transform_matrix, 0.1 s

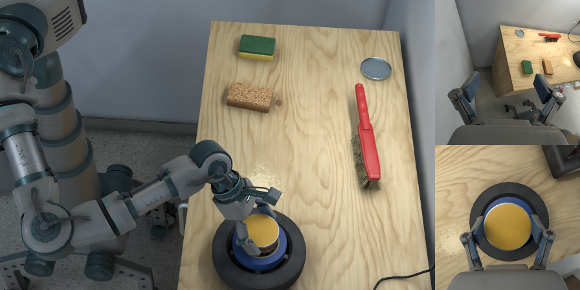R 558 -408 95, 50 -17 -85, -32 -95 0, 79. L 392 470 294, 77 -32 -55, -22 -94 25, 96. Base. Camera 516 -1143 1305, -4 62 -78, 100 8 1
right matrix: 0.804 -0.319 0.501 0.558 -0.271 -0.948 -0.169 -0.408 0.529 0.000 -0.849 0.095; gripper: 0.079
left matrix: 0.599 -0.216 0.771 0.392 0.075 -0.944 -0.322 0.470 0.797 0.251 -0.549 0.294; gripper: 0.096
base: 0.000 0.000 0.000

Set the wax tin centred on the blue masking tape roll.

right matrix: 0.802 -0.319 0.504 0.561 -0.270 -0.948 -0.171 -0.411 0.533 0.001 -0.846 0.084; gripper: 0.077
left matrix: 0.598 -0.216 0.772 0.391 0.074 -0.944 -0.322 0.471 0.798 0.250 -0.548 0.294
